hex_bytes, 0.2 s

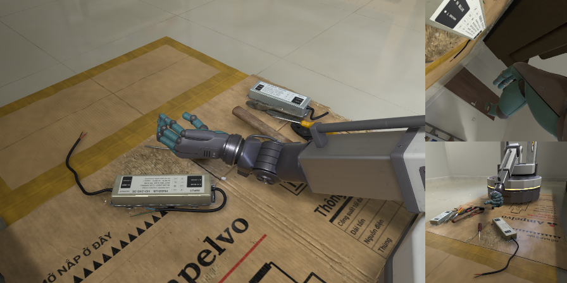R -85 475 571, -53 -14 84, -85 1 -53, 46, tips 15 17 122, 21 78 123, 4 78 123, -13 75 120, -27 80 107. Camera 655, 0 68 73, 100 0 0

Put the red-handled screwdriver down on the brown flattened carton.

8237D381494188590382C800800800800800800800800800800800800800800800
